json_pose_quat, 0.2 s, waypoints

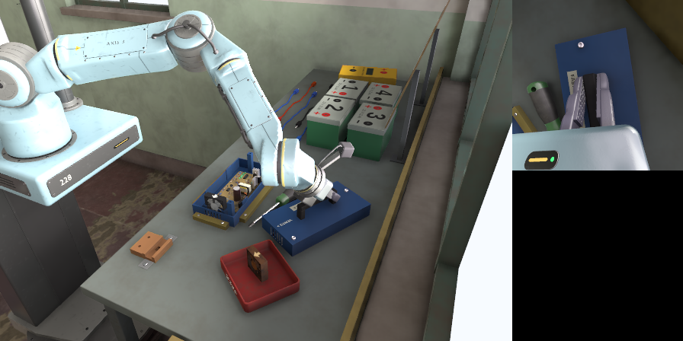R 743 164 60, 35 61 -71, 87 -50 0, 15. Camera 916 -495 582, -39 73 -56, 89 45 -4
{"arm": {"position": [0.743, 0.164, 0.060], "rotation": [0.192, -0.800, -0.463, -0.329], "gripper": 0.015}}

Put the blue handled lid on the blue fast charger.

{"arm": {"position": [0.743, 0.164, 0.070], "gripper": 0.000}}
